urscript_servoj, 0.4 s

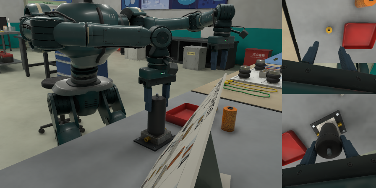R joints 90 9 -92 76 -89 88 -113, 493 13 122, 0 -1 -100, 1 -100 1, 56. L joints 101 71 -91 101 -85 97 -149, 435 378 196, 0 -1 -100, 0 -100 1, 51. Torso joints 344. Base. Camera 1022 -421 381, -78 55 -31, 57 82 1
servoj([1.5777, 0.1490, -1.6114, 1.3273, -1.5591, 1.5384, -1.9782]) # right
rq_move(125) # right
servoj([1.7563, 1.2340, -1.5938, 1.7674, -1.4772, 1.7004, -2.5989]) # left
rq_move(138) # left
set_torso([0.344])
set_base([0.000, 0.000, 0.0000])

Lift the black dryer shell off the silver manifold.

servoj([1.5866, 0.1491, -1.6058, 1.3280, -1.5525, 1.5476, -1.9780]) # right
rq_move(148) # right
servoj([1.7760, 1.2297, -1.5968, 1.7620, -1.4673, 1.7162, -2.5991]) # left
